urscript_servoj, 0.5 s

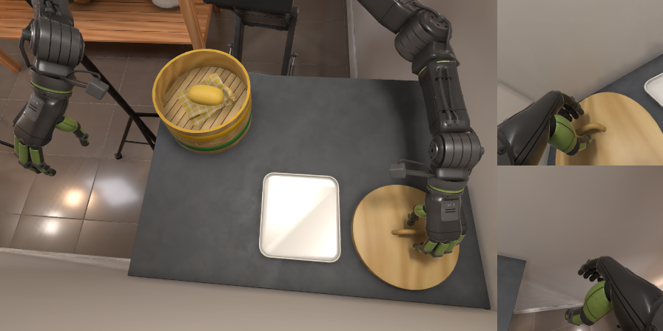R joints 103 33 -88 72 52 -76 62, 691 -241 241, 23 -9 -97, 90 -35 25, 70, tips 15 4 124, 21 89 125, 4 89 125, -12 90 121, -27 91 109. L joints 76 52 -64 49 63 -50 15, 672 532 85, 16 5 -99, -94 -29 -17, 38, tips 15 -20 124, 21 -74 125, 4 -73 125, -13 -74 122, -28 -76 109. Torso joints 383. Base. Camera 803 195 742, -31 -11 -94, -22 98 -4
servoj([1.7896, 0.5687, -1.5277, 1.2538, 0.9153, -1.3245, 1.0843]) # right
rq_move(69) # right
set_thumb([0.015, 0.004, 0.124]) # right
set_index([0.021, 0.089, 0.125]) # right
set_middle([0.004, 0.089, 0.125]) # right
set_ring([-0.012, 0.090, 0.121]) # right
set_little([-0.027, 0.091, 0.109]) # right
servoj([1.3268, 0.9075, -1.1121, 0.8564, 1.0984, -0.8682, 0.2537]) # left
rq_move(153) # left
set_thumb([0.015, -0.020, 0.124]) # left
set_index([0.021, -0.074, 0.125]) # left
set_middle([0.004, -0.073, 0.125]) # left
set_ring([-0.013, -0.074, 0.122]) # left
set_little([-0.028, -0.076, 0.109]) # left
set_torso([0.383])
set_base([0.000, 0.000, 0.0000])

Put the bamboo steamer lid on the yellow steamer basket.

rq_move(70) # right
set_little([-0.027, 0.092, 0.109]) # right
servoj([1.2800, 0.9031, -1.1075, 0.8502, 1.0941, -0.8221, 0.2613]) # left
rq_move(152) # left
set_middle([0.004, -0.074, 0.125]) # left
set_little([-0.028, -0.075, 0.109]) # left
set_base([0.000, 0.000, -0.0005])
